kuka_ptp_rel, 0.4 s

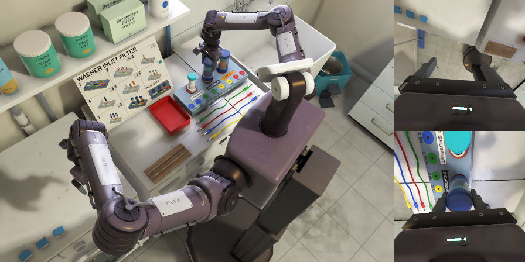R joints 104 51 -128 74 -66 15 32, 541 -407 148, 0 0 -100, 99 -15 0, 55. L joints -23 127 21 109 -72 30 129, 438 367 326, 0 0 -100, 0 -100 0, 110. Torso joints 852. Base. Camera -34 510 1320, 28 -43 -86, -79 -61 5

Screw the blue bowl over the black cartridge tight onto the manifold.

R: PTP_REL {A1 -3.32, A2 1.27, A3 6.04, A4 -0.85, A5 -3.10, A6 -2.83, A7 23.60}
R: GRIP(40.4)
L: PTP_REL {A1 0.07, A2 -0.05, A3 -0.04, A4 0.05, A5 -0.03, A6 -0.02, A7 -0.01}
